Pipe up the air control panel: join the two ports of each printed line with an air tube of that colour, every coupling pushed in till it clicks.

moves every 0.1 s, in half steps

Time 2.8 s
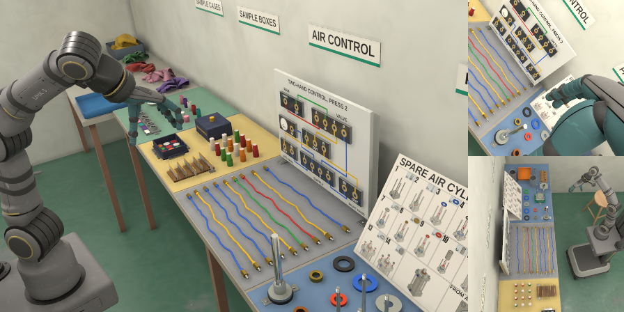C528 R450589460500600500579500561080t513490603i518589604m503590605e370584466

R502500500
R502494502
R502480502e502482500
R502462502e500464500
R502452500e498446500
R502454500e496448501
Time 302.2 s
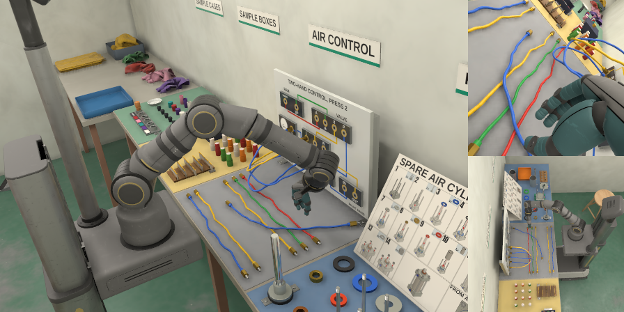C528 R527689521502600500461500592022t513522604i518556606m503557606e472603502

R604564546501538504500
R606556549500536500500
R595544545500532498500
R577534537500524498500
R548520525500516498500
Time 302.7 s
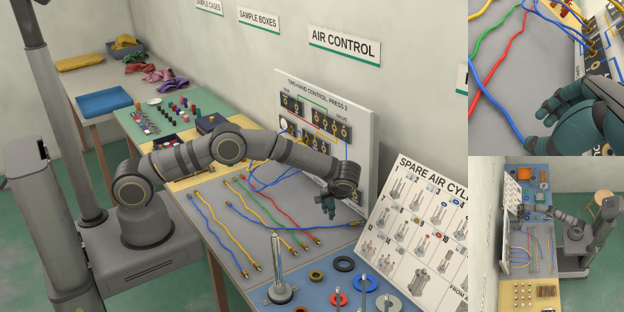C528 R546701530499600499483500599022t513522604i518556606m503557606e482624505

R525510513
hold
hold
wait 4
R500498498
hold
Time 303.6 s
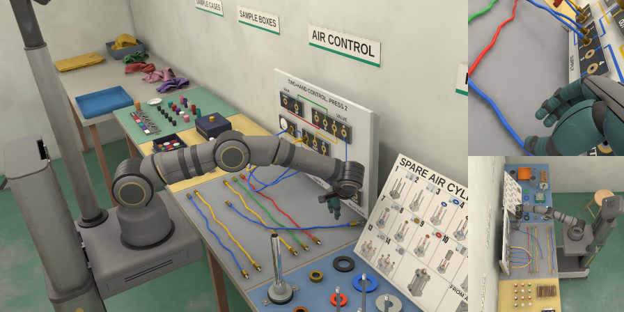C528 R549702532500600500486500599022t513522604i518556606m503557606e483628505

hold
R502516500
R504534501
R504550501502500502500
R504552501
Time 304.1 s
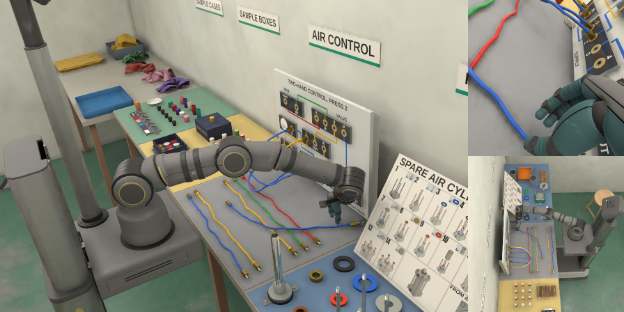C528 R550707532500600500486500599022t513522604i518556606m503557606e483632505

R502550500
R502544500
R502530500
hold
Ri500501500
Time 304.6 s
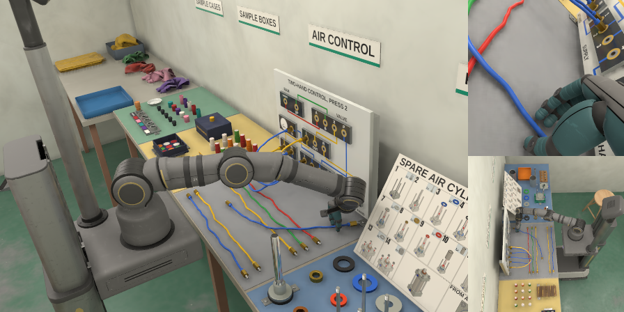C528 R550713532500600501486499599022t513522604i518556605m503557605e484639505

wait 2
Rt500504500i500495500m500495500
hold
Rm500495500
Rt500505500i500493500m500494500
Rm500495500
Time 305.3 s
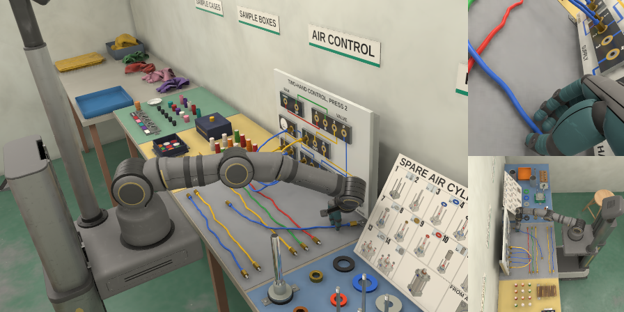C528 R550713532500600501486499599015t513525604i518554606m503551605e484640505

Rt500504500i500493499
Rt500504500
Rt500502500
Rt500505498i499490497m500497499
Rt501510496i499486496m500495498
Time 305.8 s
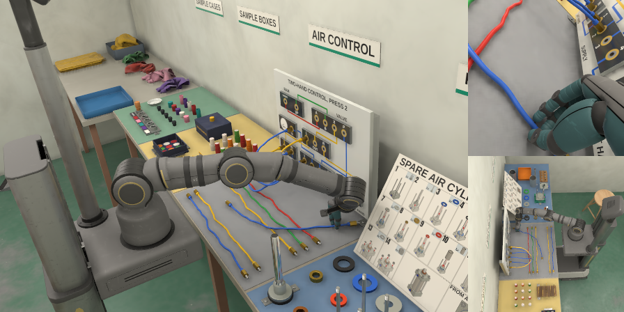C528 R550713532500600502486498599005t513531604i518551606m503547605e484640505

Rt501514494i499483494m501494497
Rt502513495
hold
hold
Rm500495498
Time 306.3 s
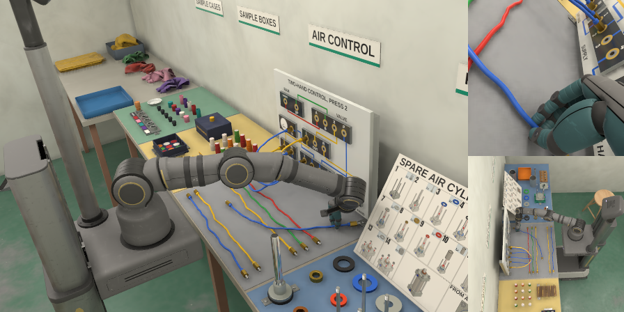C528 R550713532500600501486499599002t513532603i519548606m504546605e484640505

hold
hold
R492488491498498500500
R485468487496498499500
R472448485e489404498
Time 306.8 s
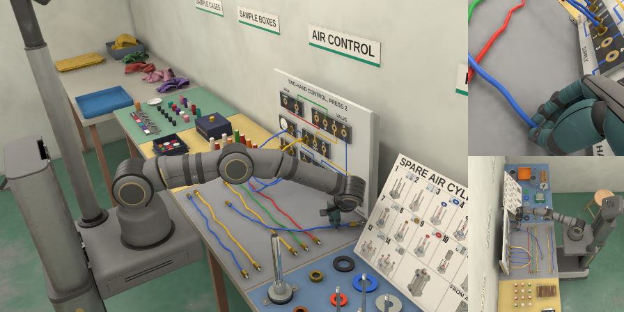C528 R549711531500600500486500599002t513531603i519547605m504546605e484636505

R461440488
R443452492
R431470494
R424486498
R424500500
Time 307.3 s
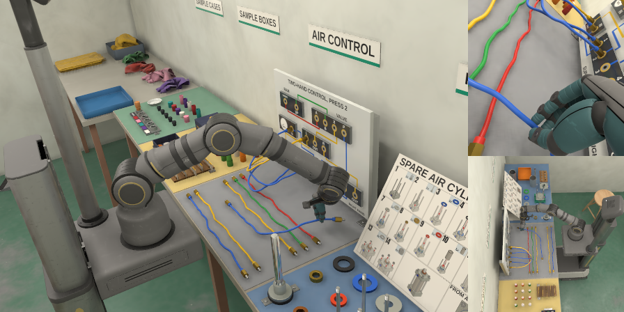C528 R537704529501600500486501599002t513531603i519547605m504546605e479615505

R437522501m500494497
R455544501
R476556501
R490558500
R498540500
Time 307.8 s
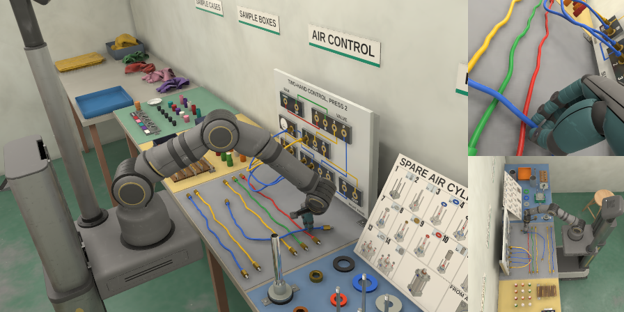C528 R530712529500600499486501599002t513531603i519546605m503546605e478613505

R500522500
R500508498498500500500
hold
hold
hold
R502500500500500500500
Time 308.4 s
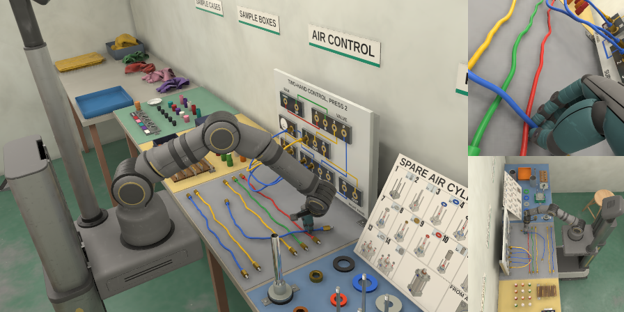C528 R530713530500600499486501599002t513531603i519546605m503546605e478614505

hold
hold
hold
R500500500
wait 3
Ri498489496
Rt501507498i499495498m500499499
Rt500497500i499504500m500506500
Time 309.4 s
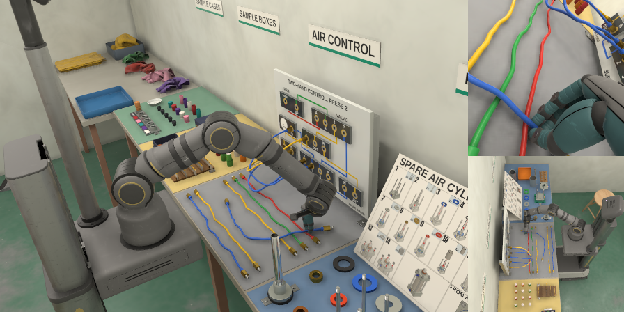C528 R530713530500600499486501599002t513531603i518546605m503546605e478614505

Rt500491501i500510500m500510500
Rt500490501i500511500m500510500
Rt500490501i500508500
Rt500492501m500503500
Rt500494501
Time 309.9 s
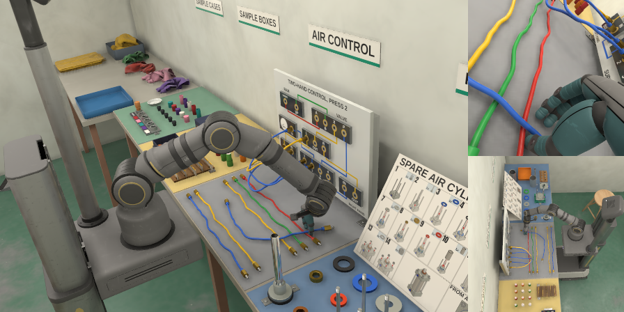C528 R530713530500600499486501599022t513522604i518557605m503557605e478614505

hold
hold
hold
Rt500499500
R500498500t500500499
R500488498t500501500
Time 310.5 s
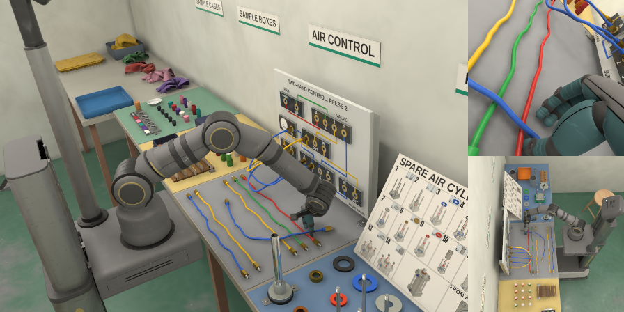C528 R530713530500600499486501599025t513519604i518557605m503557605e478614505

R500474498
R500452498t500502500
R500438500t500502500
R500432500
R500438500
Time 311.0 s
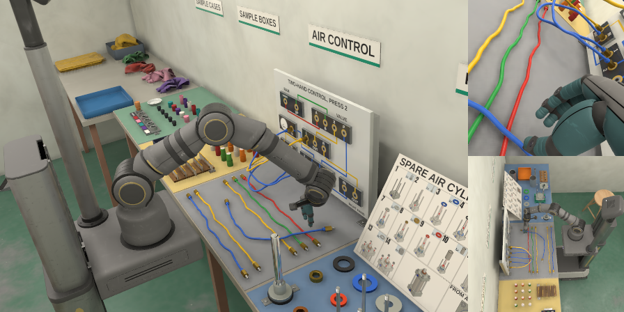C528 R530703530500600499486501599023t513521605i518557605m503557605e475609505

R500458498
hold
R500492500
hold
hold
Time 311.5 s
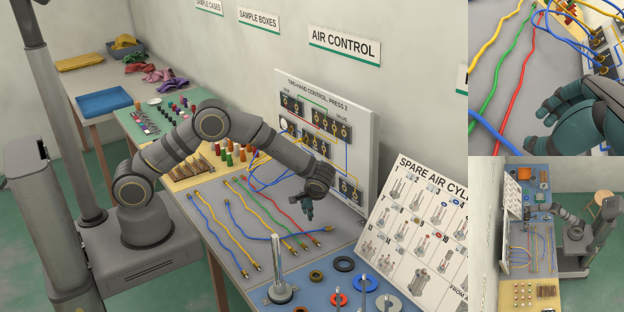C528 R530699529500600499486501599023t513522605i518557605m503557605e474606506

R504498499
R518486498500496502500
R536478498502494502500
R557486498502490502500
R565506499502490500500
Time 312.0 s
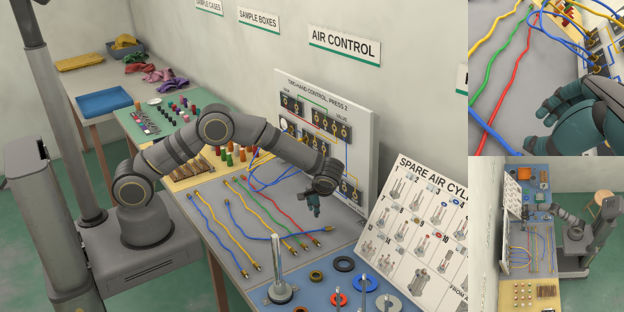C528 R536696529499600500482500598023t513522605i518557605m503557605e476609506

R561526497500490500500
R547534498500492500500
R528528498
hold
hold
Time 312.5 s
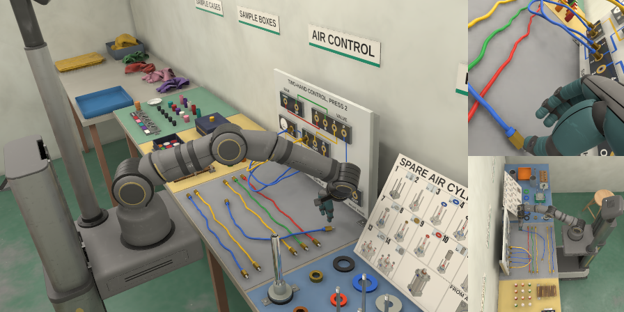C528 R543702529499600500478500597023t513522605i518557605m503557605e481623505

hold
hold
R500518502505504503500
R500538502510508508500
R500556502512510510500
R500560500510508508500
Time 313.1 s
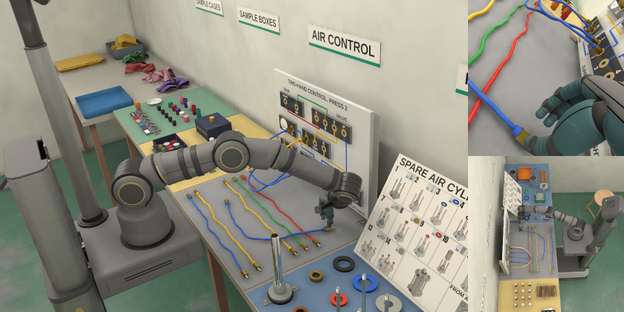C528 R543707530495600505482495598023t513522605i518557605m503557605e483628504

R498552502
R498542502
R498524502
R500512500
Rt499500500
hold
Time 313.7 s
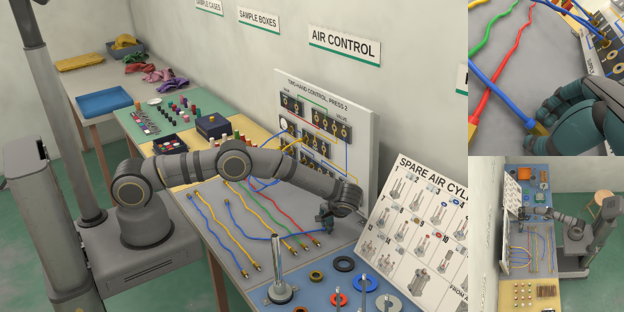C528 R543713530495600506483493598022t513523604i518557605m503557605e484633503

hold
Rt499501500i500498500m500497500
Rt499503500i500496500m500495500
hold
Ri500496500m500495500
R496510503t499503500i500496500m500496500
Rt499503500i500496500
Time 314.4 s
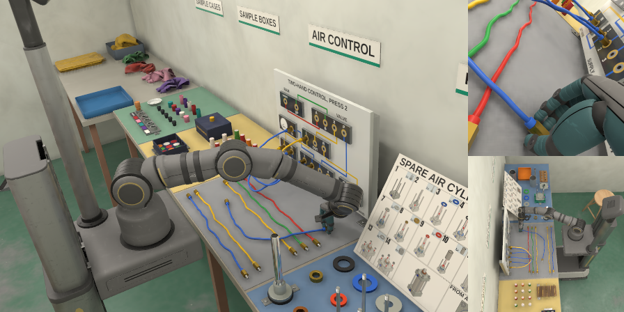C528 R543713529495600506483494598015t513523604i518552605m503551605e484633503

Rt499504500
Rt499500500i499500500
Rt500507499i500496499m500497499
R498510502t501514496i499492497m500495498
Rt502519493i500489495m500494497
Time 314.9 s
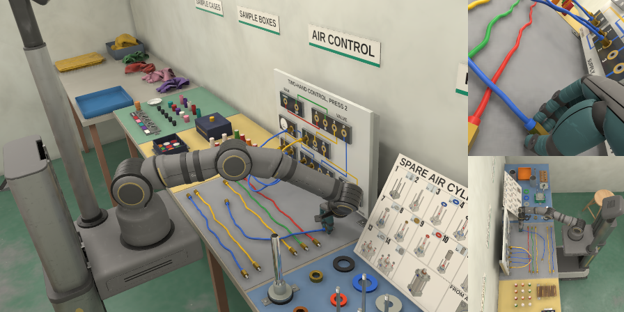C528 R543713529495600506483494598013t513523604i518549605m503549605e484633503

Rt502519494i500491496
Rt502519494i500491497m501495498
hold
hold
Rt502520494i499490496m500494498
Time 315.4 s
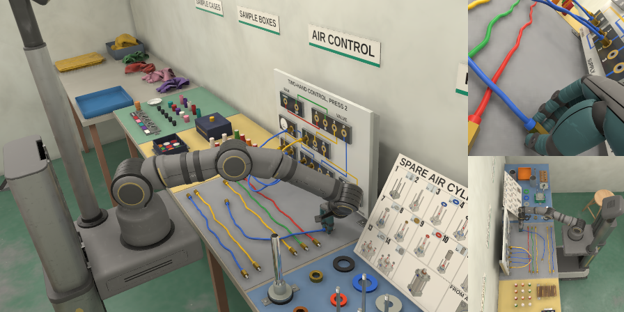C528 R543713529495600506483494598011t513524604i518548605m504548605e484633503

hold
R500500502500500500500
hold
hold
hold
R500500500500500500500
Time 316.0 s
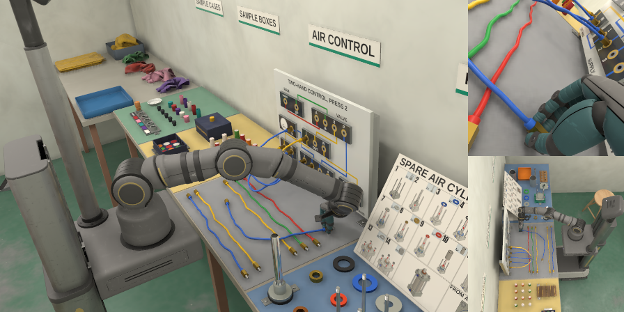C528 R543713529495600505483494598009t513526604i518548605m503548605e484633503

hold
hold
hold
Rt501513496i499493497m500495498
Rt500504499i500498499m500499499
Rt500499500i500501500m500501500
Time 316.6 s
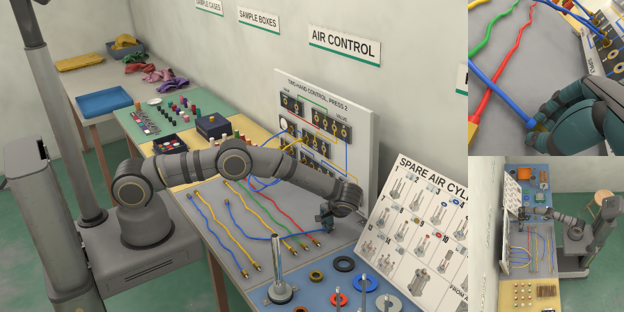C528 R543713529495600505483494598010t513526604i518549605m503549606e484633503

Rt500498500i500501500m500501500
Rt500498500i500501500m500502500
Rt500497500i500502500m500502500
Rt500495500i500505500m500507500
Rt500495500i500505500
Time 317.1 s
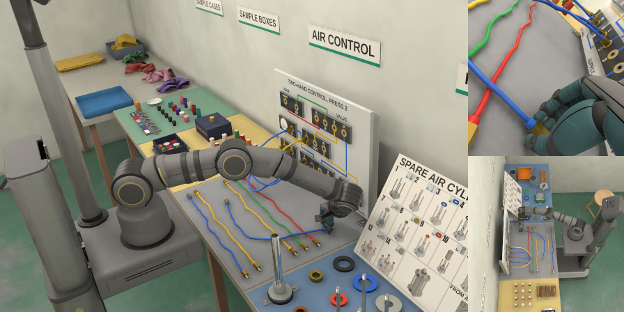C528 R543713529495600505483494598016t513523604i518552605m503552606e484633503

Rt499495500
Rt499496500i500502500
Ri500501500
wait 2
Rt499499501
R500498500
R498490502502500502500
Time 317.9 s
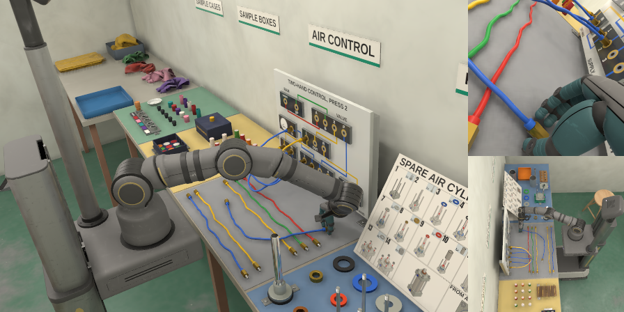C528 R543713529495600505483494598024t513519605i518556605m503557606e484633503

R498478502
R498462502t500501500
R498450502502500500500t500503499
R498446500
R500452500
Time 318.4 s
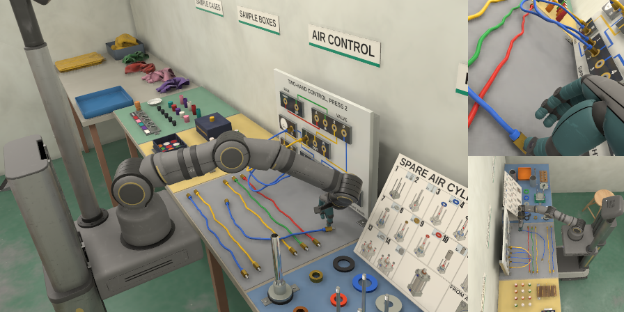C528 R543706530495600507483493598023t512521604i518556605m503557606e483627504

R500468498t500501500
R500482500
hold
R500498500
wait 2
R500508500492502500500
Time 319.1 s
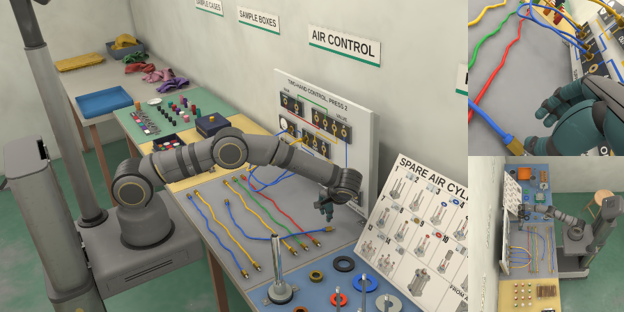C528 R543702530495600507483492598022t512522604i518556605m503557606e482625504

R500522502481504498500
R501540504473506498500
R501554504471508496500
R500558500477506497500
R500552498
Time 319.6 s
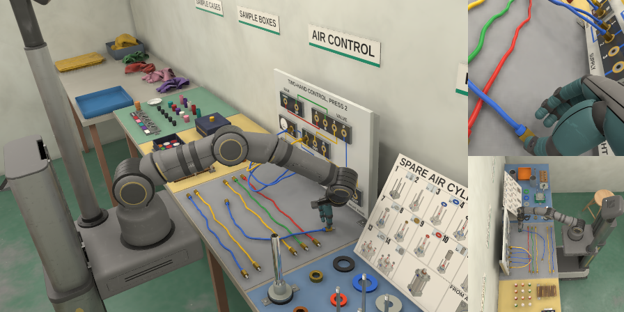C528 R543709530496600491487508599022t512522604i518556605m503557606e482626509

R500538498494502499500
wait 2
Ri500501500
hold
Ri499502501
Rt500503500i499499501m500498501
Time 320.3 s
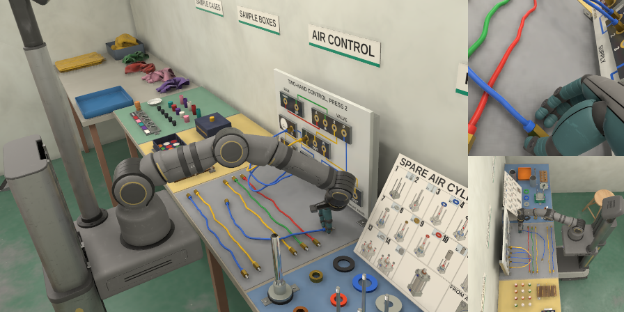C528 R543713530497599489487510599021t512522604i518555605m503556604e482628510

Rt500505500i500497501m500497501
R501510496i500496500m500496500
Rt500504500i500495500m500495500
Rt500504500i500495500m500495500
Rt501503499i499497499m501500500
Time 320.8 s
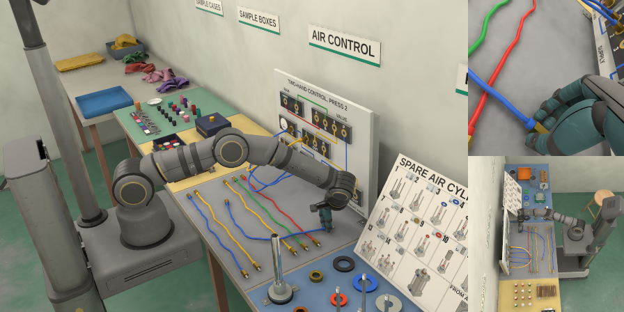C528 R543713530497599490488510599014t512526605i518554606m503552605e482628510

Rt501510497i499492497m500498499
Rt502516494i499488495m500496497
Rt501517494m500494498
hold
hold
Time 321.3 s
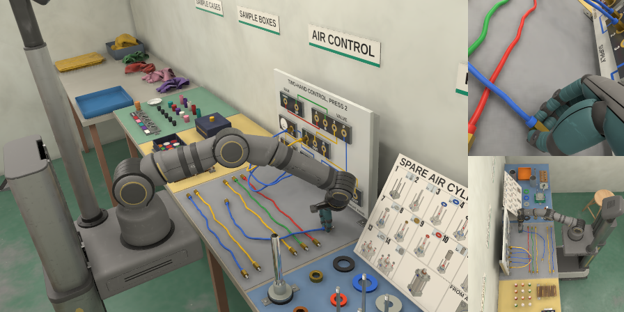C528 R543713530497599489488510599009t513529604i518550604m503551604e482628510

hold
R499486496
R498464498500498500500
R492434510498490492500
R483414526499480484500t501516494i499490497m500494498e470414512
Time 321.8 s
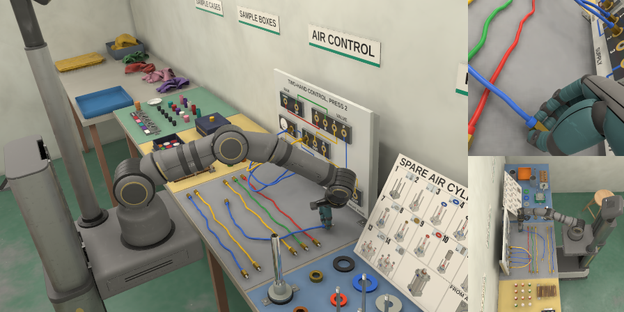C528 R543709530497599489487511599009t513529604i518550604m503551605e481624510

R474410540499470474500
R470414549502464469500
R471424555503460465500
R479434557503460465500
R511458561502466471500
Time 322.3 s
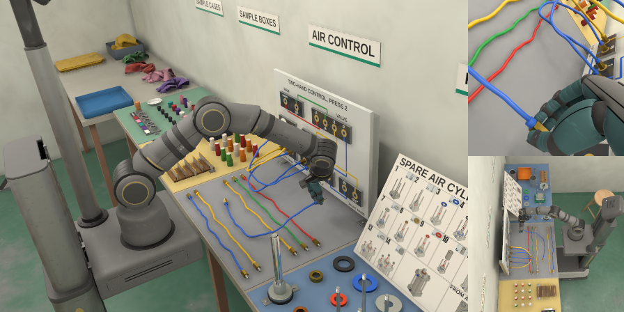C528 R539692540522597492466515593009t513529604i517550605m503550605e472605513

R543480558504472479500
R564502552502482489500
R564510540503488493500
R542510524
hold
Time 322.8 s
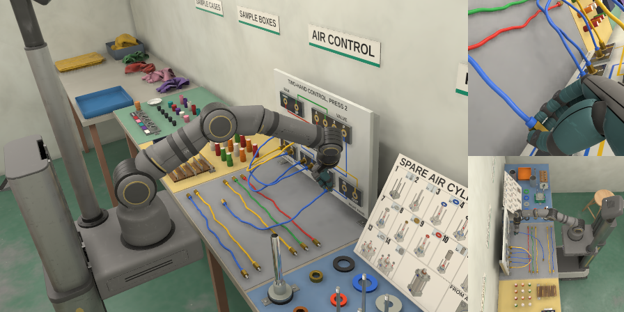C528 R548691550532595497455518588009t513529604i517550605m503550605e476613517

hold
hold
hold
R509510494
R517520492
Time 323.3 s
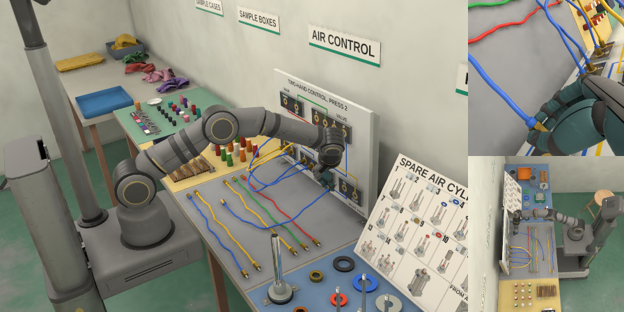C528 R549691550532595497455518588009t513529604i517550605m503550605e476615517

R525528491
R529526494t500517494
R531518502
R528510506
R520504508
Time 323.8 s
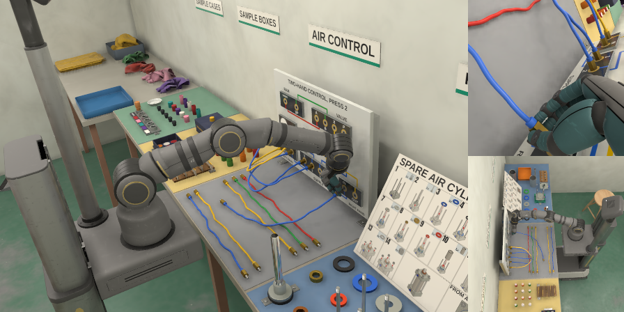C528 R554696549532595497455517588009t512529604i517550605m503551605e480625516

hold
hold
hold
hold
R502496500t499513495i500492497m500496498
Rt498511496i501493498
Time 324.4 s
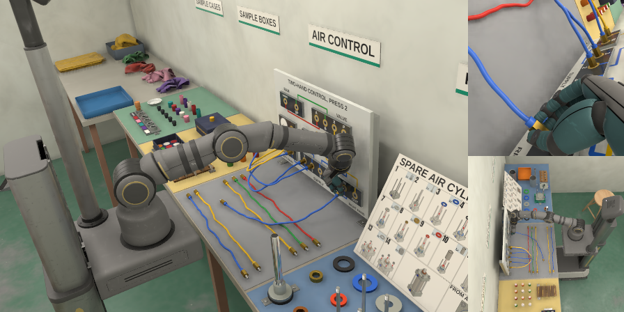C528 R556696550532595497455518588009t513529604i517550605m503550605e481627516

R502492500t498510496i501494498m500497498
R500490500t498509497i500495499m501497499
R500488500t498508498i500496499
R498488502t498507498
R500488502
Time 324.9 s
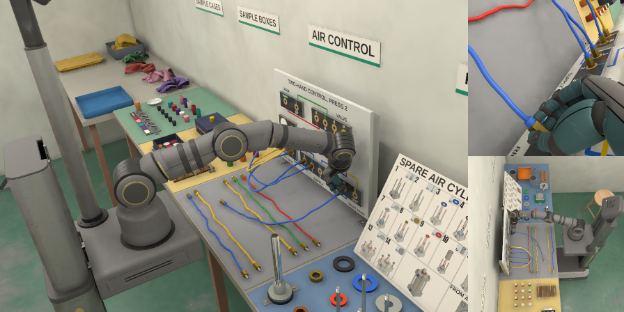C528 R556695550532595497455518588010t512529604i518551605m504551605e481626516

R500488502t499506498i499496499
R500492502
hold
hold
hold
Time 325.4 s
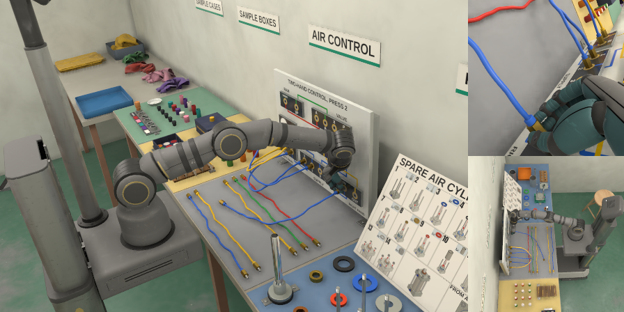C528 R556694550532595497455518588010t512528604i518551605m504551605e480626516

hold
hold
Rt500509497i500495498m500496498
R502496502t502519492i499488495m500492496
Rt504529485i499481491m500488494
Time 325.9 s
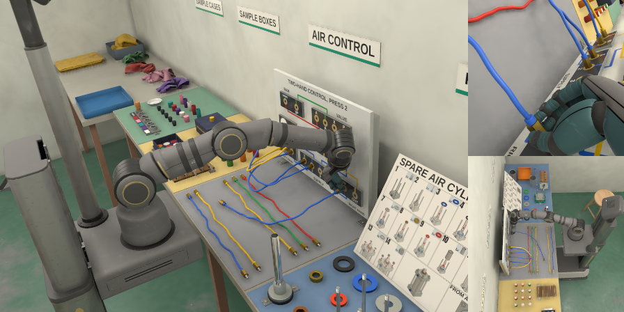C528 R556694550532595497455518588009t512529604i518550605m504551605e480626516

R505496503t504530485
R507498505i500480491m500488494
R509498504t503529485i502478490
R511498502502502498500
R509498502i500479490
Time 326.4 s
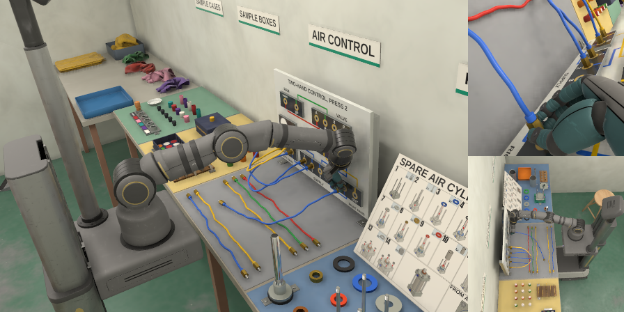C528 R556694551532595497455518588007t514530604i518550605m503550604e481628516

R509498502
R507500503500500500500t500529484i497481491
R507500503m501493497
hold
hold
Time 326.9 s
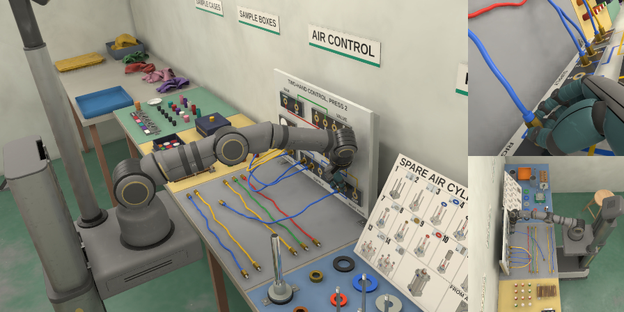C528 R557693551532595497456517588005t515531603i520550605m503547603e481630516

hold
hold
R500502502
R496502501
R496502499t498528485i496479490
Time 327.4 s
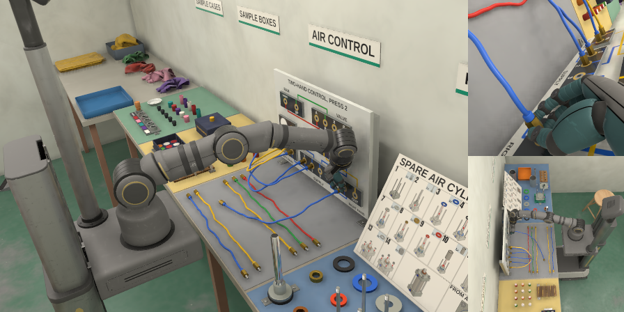C528 R557693551532595497456518588005t515531603i520551605m503547604e481629516

R494500499
hold
hold
hold
hold
R496502501
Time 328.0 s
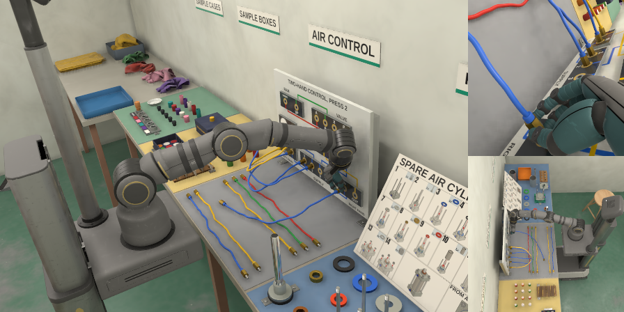C528 R557693550533594497456518588005t514531603i521550605m503548604e481626516

R494502499
hold
R496500499t504523489i495481491
Rt507515494i496488495m501490495
Rt512513496i496491496m501488494
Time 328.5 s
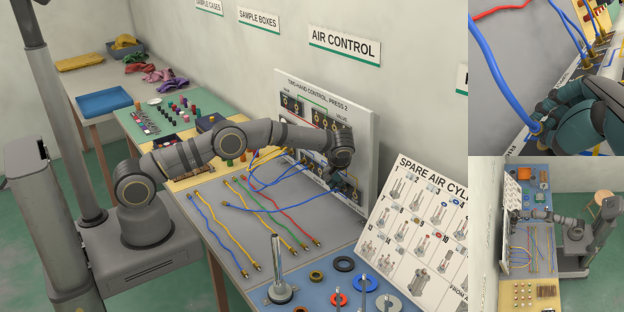C528 R556694550532595498456517588000t504539599i522544603m503548604e480625516

Rt511513495i495490496m500493497
hold
R502500502t504490505i500509504m500502502
R507500505t504493505i501505504m500497501
R509500504t504495505
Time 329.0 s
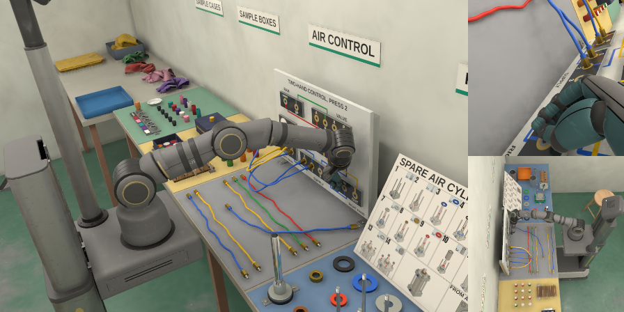C528 R556694550532595497456517588000t509540601i517540603m503548605e480626516

Rt504498503i501500502m500495500
Rt502502500i500498500m500499500
Rt503516493i499488495m501494497
Rt503519492i498486494m501493497
R498498498t503515494i498489496m500494498
